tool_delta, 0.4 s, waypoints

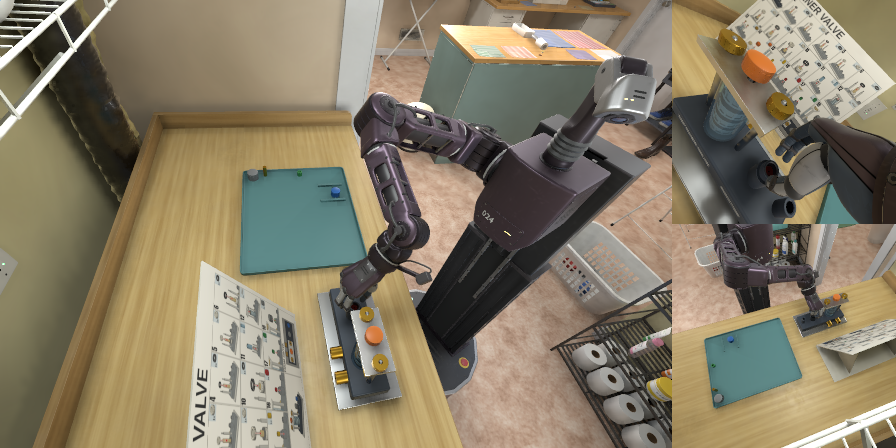R 97 624 315, 0 100 0, -87 0 -49, 26, tips 13 20 105, 20 58 105, 5 58 106, -8 34 54, -18 33 50. Base. Camera 723, 7 76 65, 100 -9 0

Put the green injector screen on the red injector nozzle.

R443525448500500493502t500499500i500500500m500501500r500500500l500500499 B500500500
